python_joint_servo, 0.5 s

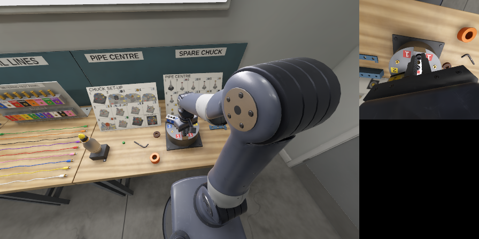R joints -14 16 109 1 55 166, 377 85 151, 0 1 -100, -47 88 1, 14. Torso joints 538. Base. Head -5 50. Camera 17 147 699, 64 -6 -77, -9 -100 0
arm.servo_j([-0.253, 0.274, 1.907, 0.009, 0.960, 2.901])
arm.gripper.move(0.014)
torso.move(0.538)
base.move(0.000, 0.000, 0.000)
head.move(-0.088, 0.874)

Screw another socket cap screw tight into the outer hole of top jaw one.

arm.servo_j([-0.259, 0.277, 1.904, -0.002, 0.963, 2.908])
arm.gripper.move(0.029)
